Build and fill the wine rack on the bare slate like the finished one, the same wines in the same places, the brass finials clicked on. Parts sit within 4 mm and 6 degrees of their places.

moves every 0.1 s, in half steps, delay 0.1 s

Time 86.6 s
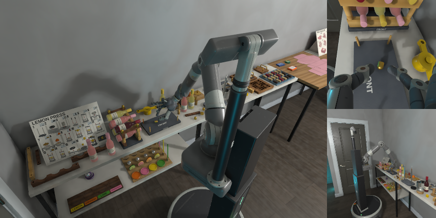C538 R491754554434574485467491594030t500471676i530623659m500525678r470617664e563622513

Rt500473506m500528506r500506495
Rt500453504m500549503r500508493
Rt500449498m500553497
Rt500462495m500537494
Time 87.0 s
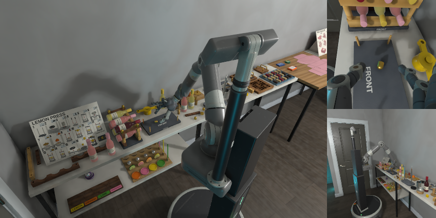C538 R491754554434574485467491594101t500439683i530623659m500563684r470619662e563622513

Rt500480495r500505496
Rt500488496
Rr500504496
Rt500498498m500497500
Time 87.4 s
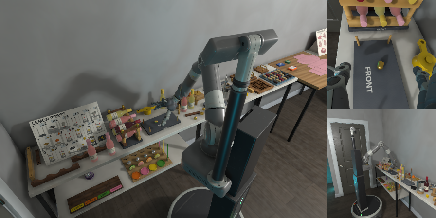C538 R491754554434574485467491594152t500410677i530623659m500590678r470624658e563622513

R496498499501502498500t500509499m500489500
R494498498501504496500t500511500m500489500
R492500498501506496500t500510499m500490499
R494502498502506494500t500508499m500490499
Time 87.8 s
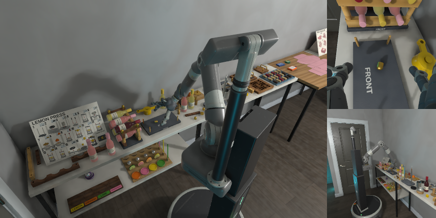C538 R490753554435575486469491595136t500419677i530623659m500578679r470625657e562621512

R494502498502506494500t500507500m500489500
R492500498502506494500t500506500m500488500
R492500498502506494500t500507500m500488500
R494502498502506494500t500507500m500488500
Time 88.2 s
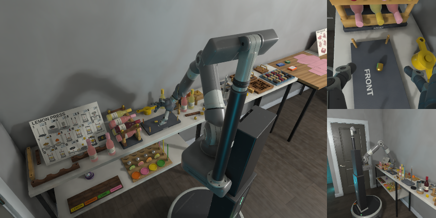C538 R489754554438578490473491596114t500427676i530623659m500564678r470625657e559620510

R494502498502506494500t500508499m500488500
R492500498502506494500t500508499m500488500
R492500498500506494500t500509500m500488495
R492502498500506494500t500509500m500488489
